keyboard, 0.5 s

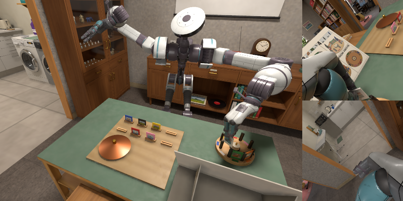R -398 185 1069, -51 37 -78, -67 40 62, 119, tips 21 -14 152, 30 130 154, 6 130 155. L 360 525 521, -4 98 -18, 81 14 56, 0, tips 21 -47 153, 25 -65 155, 9 -56 78. Base. Camera 648, 0 53 85, 100 0 0

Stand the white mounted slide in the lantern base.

L> a1 f10 w2 thumb 1 -1 0
